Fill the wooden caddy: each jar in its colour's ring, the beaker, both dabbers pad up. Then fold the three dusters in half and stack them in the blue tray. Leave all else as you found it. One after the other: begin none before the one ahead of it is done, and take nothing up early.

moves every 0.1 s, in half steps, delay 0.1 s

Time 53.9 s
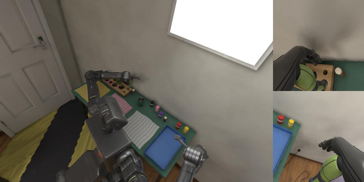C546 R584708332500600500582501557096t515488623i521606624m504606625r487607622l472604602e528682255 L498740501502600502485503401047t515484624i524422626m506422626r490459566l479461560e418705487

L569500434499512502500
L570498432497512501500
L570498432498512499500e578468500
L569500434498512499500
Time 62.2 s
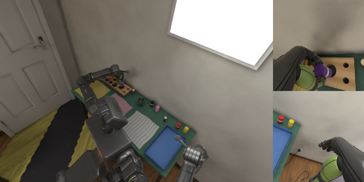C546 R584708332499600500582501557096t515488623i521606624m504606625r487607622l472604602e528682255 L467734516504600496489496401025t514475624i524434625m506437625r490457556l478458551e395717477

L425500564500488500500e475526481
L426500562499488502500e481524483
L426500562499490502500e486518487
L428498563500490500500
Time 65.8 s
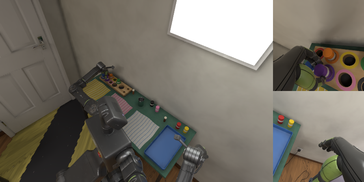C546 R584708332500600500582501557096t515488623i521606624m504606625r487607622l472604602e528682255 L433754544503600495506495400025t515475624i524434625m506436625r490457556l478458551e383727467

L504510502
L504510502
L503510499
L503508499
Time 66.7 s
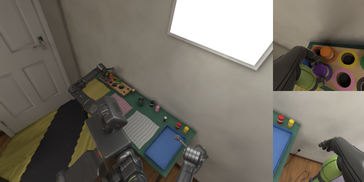C546 R584708332500600500582501557096t515488623i521606624m504606625r487607622l472604602e528682255 L433757544503600496506495400025t515475624i524434625m506436625r490457556l478458551e383728467

L502498501
hold
hold
hold
hold
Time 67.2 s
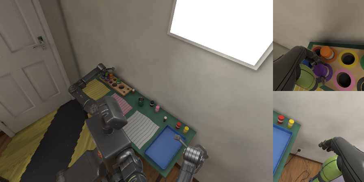C546 R584708332500600500582501557096t515488623i521606624m504606625r487607622l472604602e528682255 L433757544503600495506495400025t515475624i524434625m506436625r490457556l478458551e383728467

Lt501493498i500504499m500503499
Lt501500500i500501500m500501500
Lt500502500i500498500m500498500
Lt500504500i500496500m500495500
Lt500510500i500488500m500486500r500501502l500501501
Lt500508500m500487500r501503503l501502505
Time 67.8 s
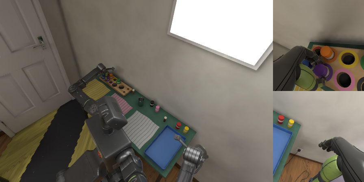C546 R584708332500600500582501557096t515488623i521606624m504606625r487607622l472604602e528682255 L433757544503600495506495400032t515478624i524430626m506433625r490457556l478458551e383728467

Lt500504500i499494500m500492500r500502506l500501503
Lr500501504l501502505
Ll501501504
Lr500500502
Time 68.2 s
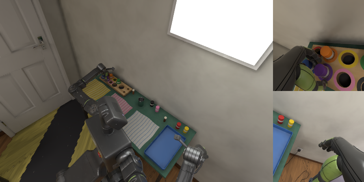C546 R584708332500600500582501557096t515488623i521606624m504606625r487607622l472604602e528682255 L433757544503600495506495400047t515484624i523422626m506422625r490460561l478460556e383728467

Lr500500502
Lr500500502l500500502
Lr500500502
Lr500500502
Lr500500502
L503492499
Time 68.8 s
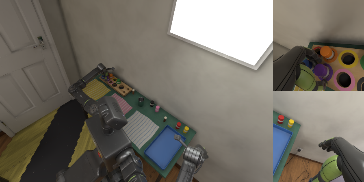C546 R584708332500600500582501557096t515488623i521606624m504606625r487607622l472604602e528682255 L433757544503600495506495400047t515484624i523422626m506422625r490460565l478461560e383728467

L503480499
L502466501
L502456501
L505448498
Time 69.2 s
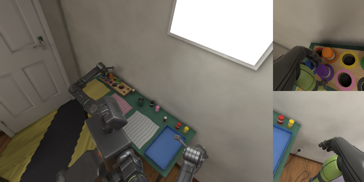C546 R584708332500600500582501557096t515488623i521606624m504606625r487607622l472604602e528682255 L433752544503600495506495400047t515484624i523422626m506422625r490460566l479461560e384726468

L509442493
L525450482
L549470466
L568486453501502503500
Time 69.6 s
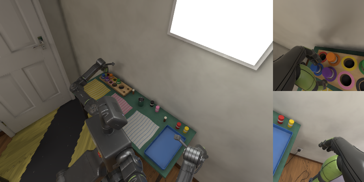C546 R584708332500600500582501557096t515488623i521606624m504606625r487607622l472604602e528682255 L436741541503600495506495400047t515484624i523422626m506422625r490460566l479461560e386724471

L580494445
L582498444
L583500442500502500500
L581500441
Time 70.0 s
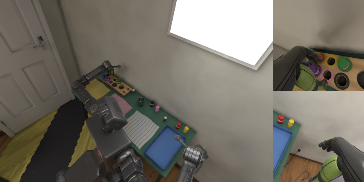C546 R584708332500600500582501557096t515488623i521606624m504606625r487607622l472604602e528682255 L453741529502600496505496400047t515484624i523422626m506422625r490460566l479461560e391720475

L581498441500502500500
L583498442
L583498442499502502500
L581498443e559468529
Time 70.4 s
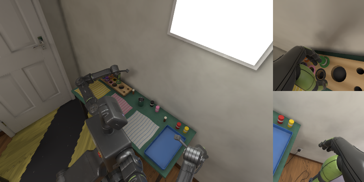C546 R584708332500600500582501557096t515488623i521606624m504606625r487607622l472604602e528682255 L471741516502600497504497400047t515484624i523422626m506422625r490460566l479461560e401715481

L581500443500502500500e563462526
L581498443
L581498441502502501500
L581500441
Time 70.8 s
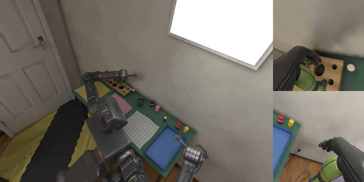C546 R584708332500600500582501557096t515488623i521606624m504606625r487607622l472604602e528682255 L488740503501600498503498400047t515484624i523422626m506422625r490460566l479461560e416707487

L581500441500502500500
L581498443500502500500
L581498443e592450498
L581500441500502500500e591432484
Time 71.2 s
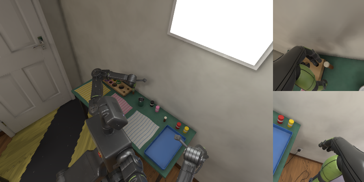C546 R584708332499600500582501557096t515488623i521606624m504606625r487607622l472604602e528682255 L508741488501600498501498400047t515484624i523422626m506422625r490460566l479461560e436698489

L581498441500502500500e589428475
L579498442500502500500e590448471
L579498442500502500500e590458466
L579500442500502500500e591462460
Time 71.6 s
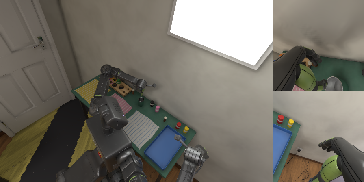C546 R585708332499600500582501557096t515488623i521606624m504606625r487607622l472604602e528682255 L524741477500600499500499400047t515484624i523422626m506422625r490460566l479461560e457686482

L578498444e588472457
L579498442500502500500
L579498442
L575500445500502500500
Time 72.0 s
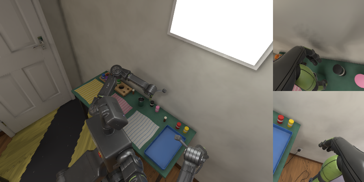C546 R585708332499600500582501557096t515488623i521606624m504606625r487607622l472604602e528682255 L542741464499600499499499400047t515484624i523422626m506422625r490460566l479461560e476682472

L569508451
L550522463501502498500
L528544479
L509554493
